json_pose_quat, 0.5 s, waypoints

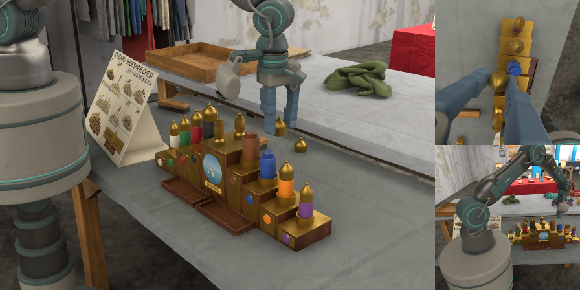R 511 -461 940, 0 1 -100, -100 -1 0, 35. Base. Camera -52 -1373 1340, 39 84 -38, 90 -43 -3
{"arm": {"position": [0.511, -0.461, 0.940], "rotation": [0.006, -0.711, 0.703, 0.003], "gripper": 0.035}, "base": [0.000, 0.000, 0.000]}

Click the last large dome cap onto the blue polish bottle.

{"arm": {"position": [0.478, -0.473, 0.919], "rotation": [0.002, -0.711, 0.703, 0.005], "gripper": 0.000}}
